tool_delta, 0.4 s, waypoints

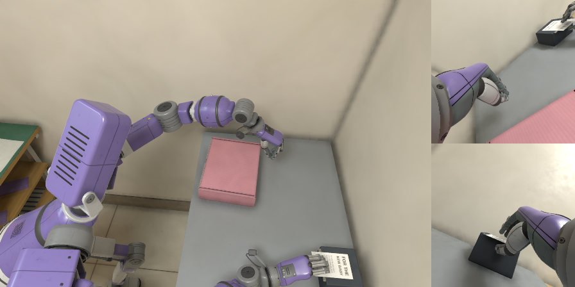R 322 921 332, 83 51 23, 53 -85 -4, 27, tips 15 26 124, 21 68 125, 4 68 125, -13 69 121. L 219 856 714, 10 99 -2, -97 11 24, 0, tips 15 -42 124, 21 -52 126, 4 -51 125, -13 -51 121. Base. Camera 1002, 1 74 67, 100 -1 0

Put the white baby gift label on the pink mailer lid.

R500500500500500500490t500509498i500494499m500498500r500497500 L500500500t500497499i500503499m500501499r500500500 B500500500
